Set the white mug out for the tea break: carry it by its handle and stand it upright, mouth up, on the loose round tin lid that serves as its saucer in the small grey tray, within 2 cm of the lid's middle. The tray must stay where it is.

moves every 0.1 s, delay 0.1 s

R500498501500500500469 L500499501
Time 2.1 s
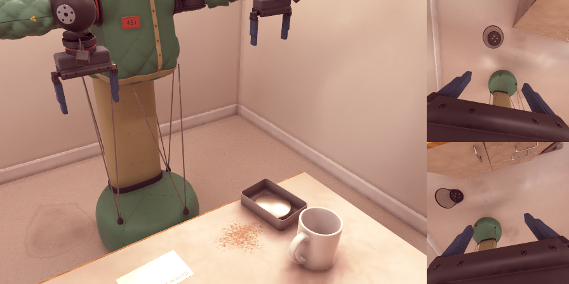C531 R428596453500600500416500446110e304558474 L542584544500600500416500446110e607546651

R504499498500498500500
R509499493500495499500
R521499484499490497500
R533499473499484496500 L500499502
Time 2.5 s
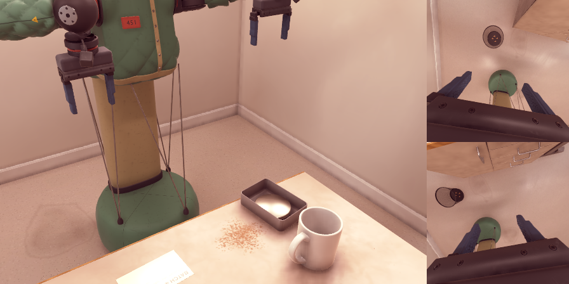C531 R432596450502600500420501440079e308558472 L542584544500600500416500446110e607546651

R541500466498481496500e542500480
R544500464497481496500e542501481
R544500464497481496500e544500482
R544500464497480495500
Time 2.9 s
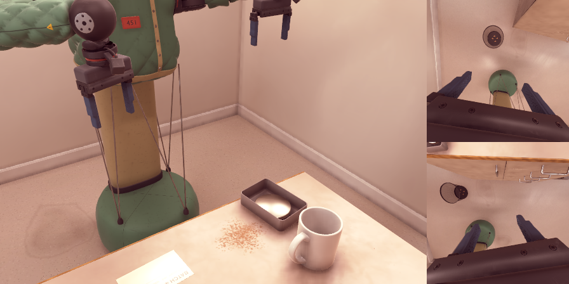C531 R450597435507600499440504420079e323558465 L542584544500600501416500446110e607546651

R543500465497480495500
R543501465496480495500
R544501464495480496500e549503487
R545502464495481496500e549503489
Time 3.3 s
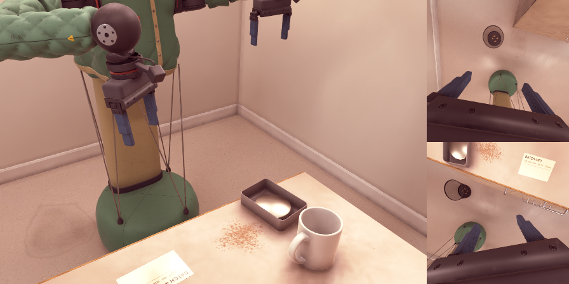C531 R468598420514599498465503406079e340559460 L542584545500600500416500446110e607546652

R544502465495481496500e551506490
R544502466495481496500e551508492
R544503466495481496500e555507493 L499498501
R545505466494481495500e556507495
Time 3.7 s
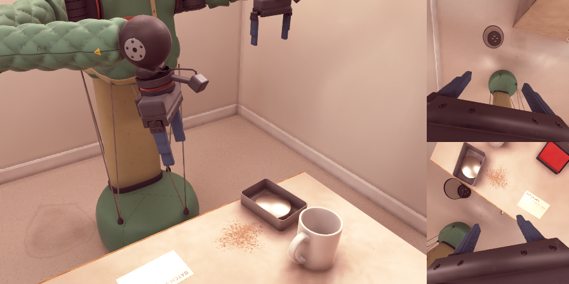C531 R486600405520598497491499400079e359561457 L542584545500600500416500446110e607545652

R545505467494481495500e558507497
R546505467493480496500
R546506468493481496500
R546510469493481496500
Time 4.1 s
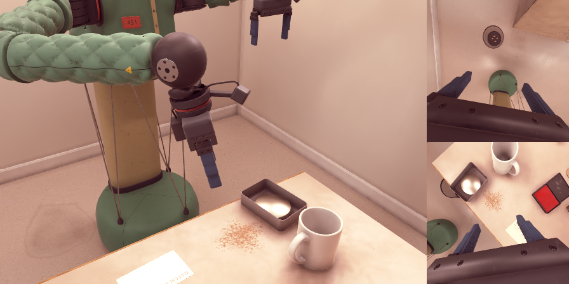C531 R505603392526596496518491402079e380563456 L542584545500600500416500446110e607546652

R546513471493481496500
R547515474492481496500e573510512
R542518481492481496500e566511515
R533517489491482496500e552512513
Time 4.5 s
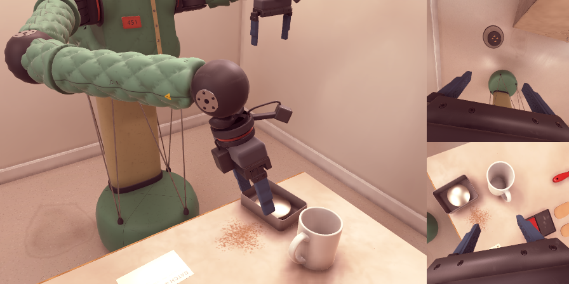C531 R524610381532595495543481412079e403566460 L543584545500600500416500446110e607545652

R522515496492485496500
R512510500494489497500
R504505502
R500501502499498499500
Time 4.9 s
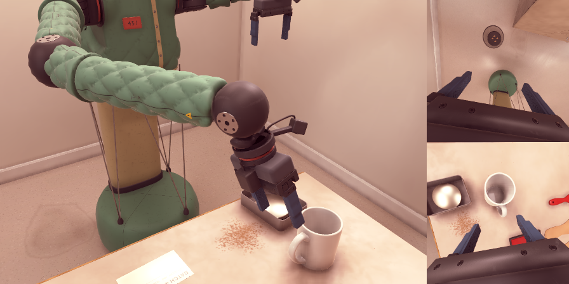C531 R531615380537593494556473422079e409570461 L542584545500600500416500446110e607546652

hold
R498499501500500500500
R499499501500500500496
R501508499
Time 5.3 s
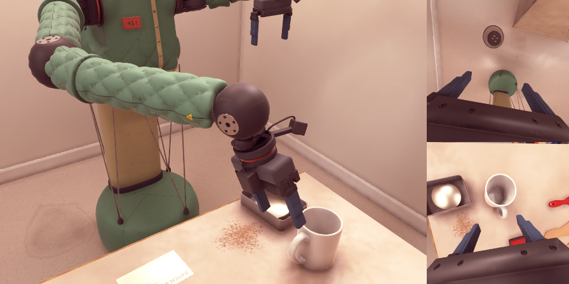C531 R531616380537593494556472422079e409570461 L543584545500600500416500446110e607546652

R506521497501500501500
R510534497502500502500
R513539497502500502500
R510535498
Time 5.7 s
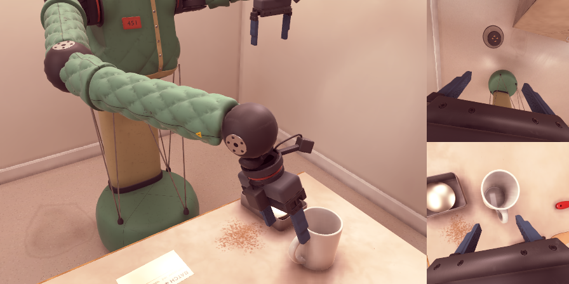C531 R536628378535594496557475422075e420575465 L543584545500600500416500446110e607546652

R505523500501500500500
R500510501
hold
R497498502
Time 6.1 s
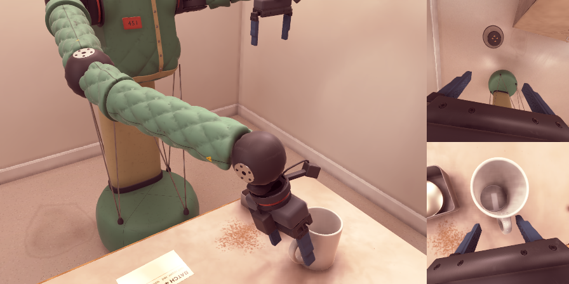C531 R538635378535594497557476421075e425579467 L542584545500600500416500446110e607546651

hold
R498498502499500500460 L499499500
R498498502499500500460
R497498502500500500460
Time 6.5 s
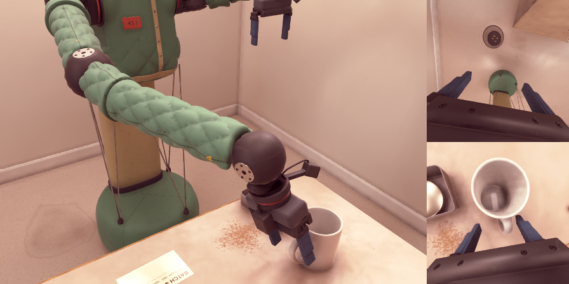C531 R538635378535594496557476422071e425579467 L543584545500600500416500446110e607546652

R497498502500500500460
R498498502500500500460
R498498502500500500465
hold
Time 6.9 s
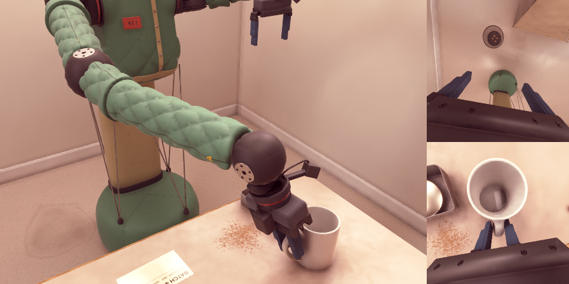C531 R538635378534594497557476422014e425579467 L542584545500600500416500446110e607546651

hold
hold
R497496502
R497493502
R497486502
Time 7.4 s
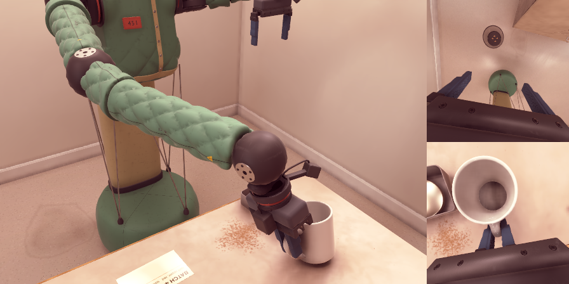C531 R538635378534594497557476422014e425578467 L543584545500600500416500446110e607546651

R498478502
R498472502e519487508
R497469503e519485508 Le500502495
R497469501
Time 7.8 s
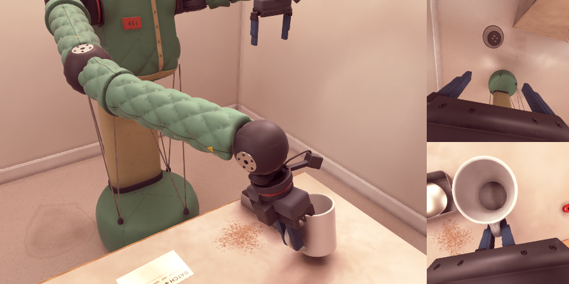C531 R538628378534594496557476422014e424573466 L542584545500600500416500446110e607547652

R498476502
R498490503
hold
hold
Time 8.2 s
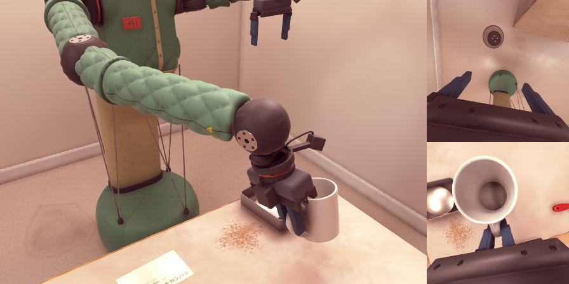C531 R538620378534594496557476422014e425570467 L542584545500600500416500446110e607546652

R497498502
R497497503500500498500
R496497504501502498500
R496497507501506499500
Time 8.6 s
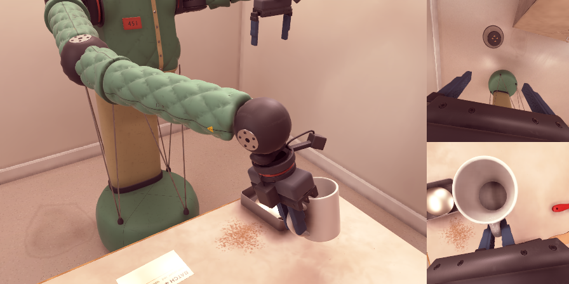C531 R538620378535594496557476422014e423571466 L543584545500600500416500446110e607546652

R495497514502511499500
R493497521503516498500
R490496527505518498500
R490496530505519499500e481502494
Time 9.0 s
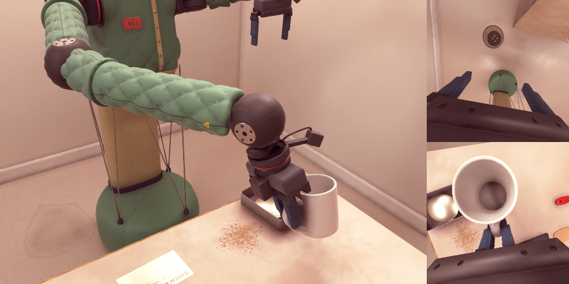C531 R536621384535593493542478412014e410572461 L543584545500600500416500446110e607546652

R490497531505520499500e482501495
R490497530505520499500e485500496
R489498530505519499500
R490498531505519500500
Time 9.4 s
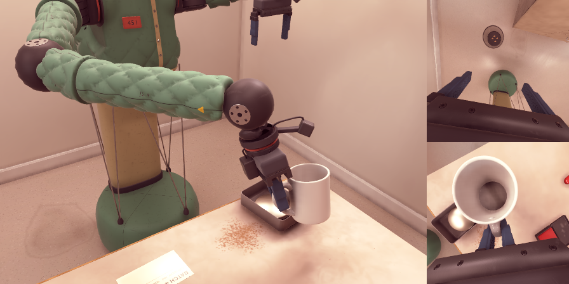C531 R532620396533594489515483403014e398570458 L542584545500600500416500446110e607546652

R490498530505519500500
R490498530506520500500
R489498530506520501500
R489498531505519501500e499499499
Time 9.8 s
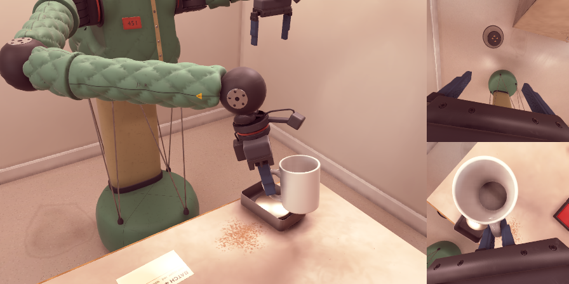C531 R529620408528595487487490401014e392570457 L542584545500600500416500446110e607546652

R489498530505519501500e500498499
R490498531505519501500
R490500529506519502500
R491501525506519502500
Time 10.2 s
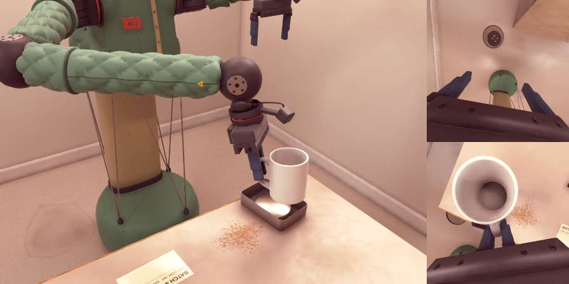C531 R525621421522597487461496408014e388568457 L542584545500600500416500446110e607546652

R492503519505516502500
R495503512503511501500
R497501506501506500500
hold
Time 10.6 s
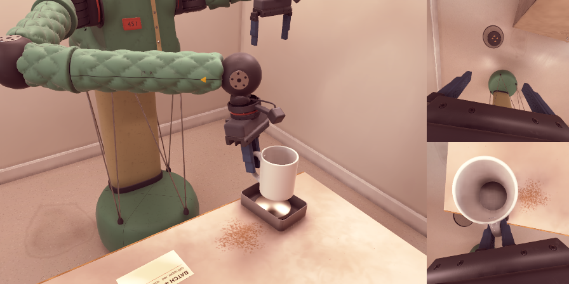C531 R523623428517598489443500418014e388569457 L543584545500600500416500446110e607546652

hold
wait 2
R498497501
R498496501
R498495501
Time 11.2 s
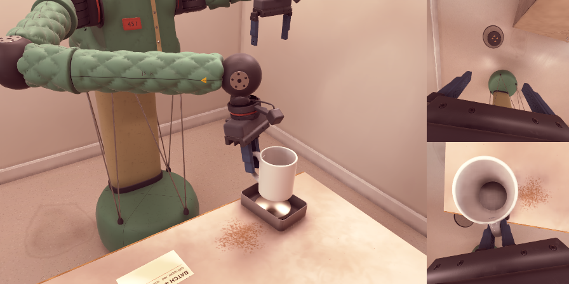C531 R522623428516598489443500418014e388569457 L543584545500600500416500446110e607546652

R498496500
hold
hold
R499503500
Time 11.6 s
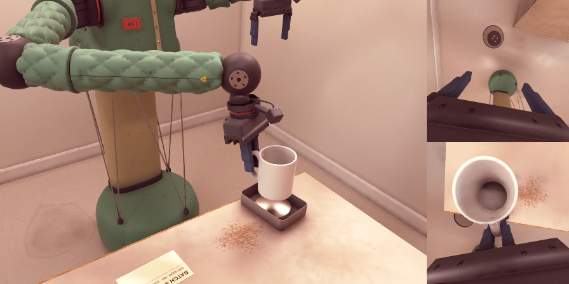C531 R522622428516598489443500418014e388568457 L543584545500600500416500446110e607546652

R499509499
R499515499
R499516499
R498515500
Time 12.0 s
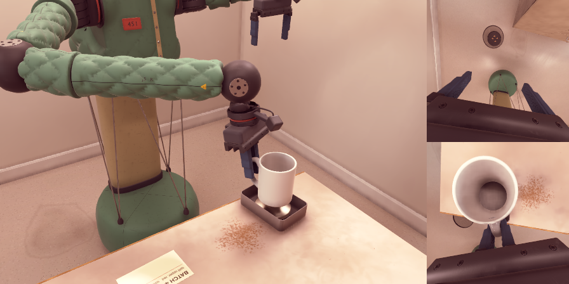C531 R522628427516598489443500418014e388572457 L543584545500600500416500446110e607546652

R498511501
R499505501
R499502501
hold
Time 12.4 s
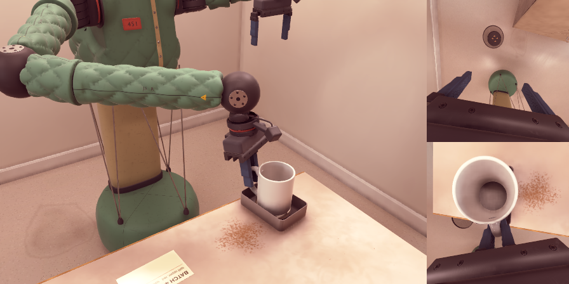C531 R522632427517598488443500418014e388574457 L542584545500600500416500446110e607546652

hold
R499500500500500500540
R499500500500500500540
R499499500500500500540
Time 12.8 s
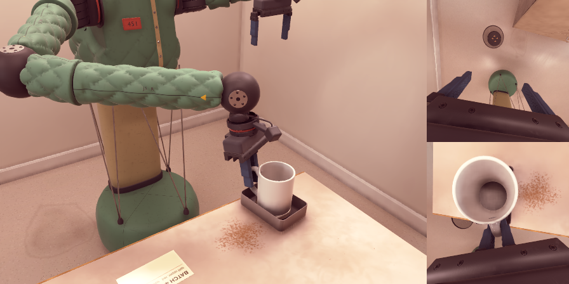C531 R522633427517598488443500418033e388574457 L542584545500600500416500446110e607546652

R498499500500500500527
hold
R498498501
R498496501
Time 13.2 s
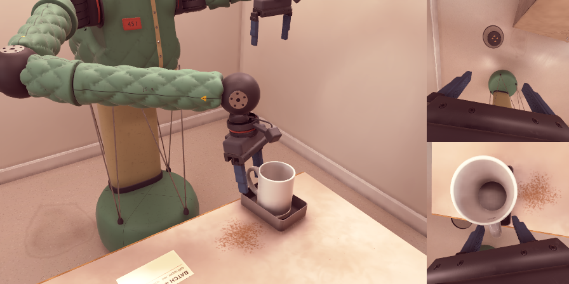C531 R522633427516598488443500418060e388574457 L543584545500600500416500446110e607546652

R496490502
R493481505e501494500
R488467508e496486499
R484455511e492482498
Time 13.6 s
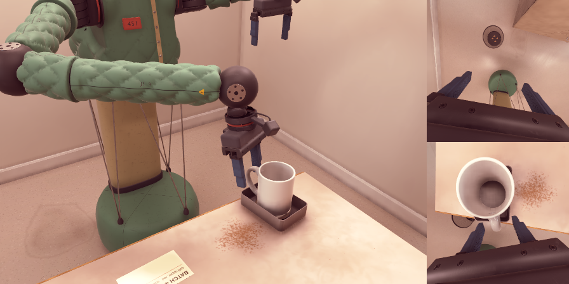C531 R520626429516598488443500418060e385570456 L543584545500600500416500446110e607546652

R481451513e490482499
R482453512e490481500
R486466509 Le500502495
R491480506e501496500
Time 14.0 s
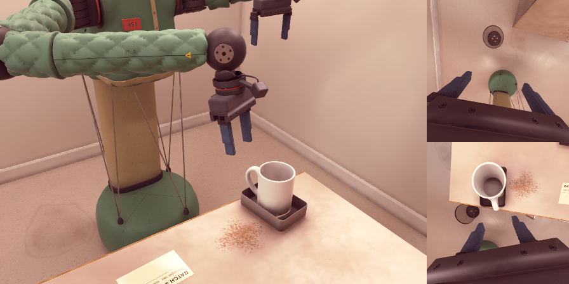C531 R513609433517598488443500418060e378562456 L542584545500600500416500446110e607547652

R496490503
hold
hold
hold
